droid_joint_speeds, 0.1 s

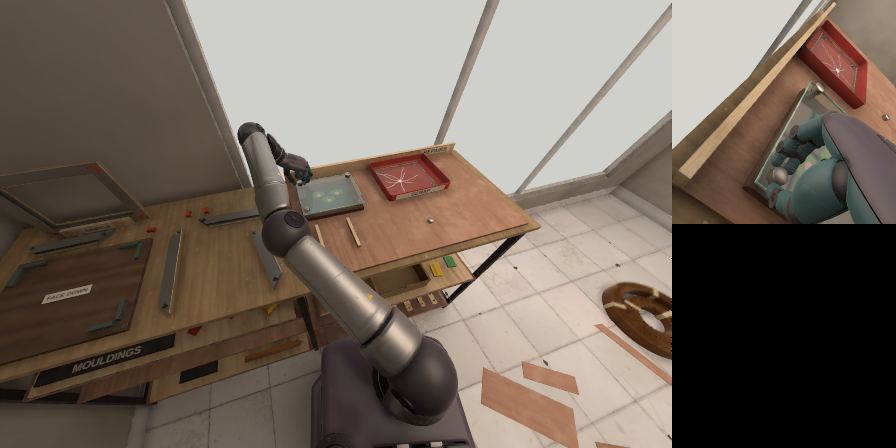R joints -45 73 -68 26 26 96 88, 678 257 69, 0 0 -100, 32 -95 0, 17, tips 15 32 123, 24 64 125, 5 64 125, -10 43 56, -22 42 51. Torso joints 588. Base. Camera 20 152 609, 64 -3 -77, -5 -100 0

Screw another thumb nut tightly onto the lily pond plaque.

[-0.57, -0.43, 0.04, 1.37, 0.11, -1.60, -1.68, 0.65, 0.000, -0.014, 0.004, 0.000, 0.000, 0.000, 0.000, 0.000, 0.000, 0.000, -0.006, 0.022, 0.000, -0.001, 0.016, 0.006, 0.000, 0.000, 0.00]
